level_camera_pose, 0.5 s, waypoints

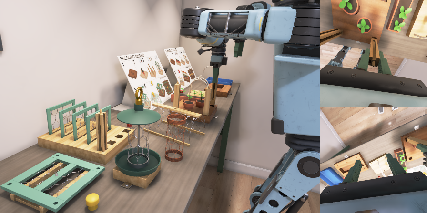R 422 103 1242, 0 100 1, -56 1 -83, 66. L 280 218 1097, 1 100 0, 39 0 92, 22. Base. Camera 1225, 1 32 95, 100 -4 0
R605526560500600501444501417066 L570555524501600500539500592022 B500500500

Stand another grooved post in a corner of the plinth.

L570560525500600500538500592000
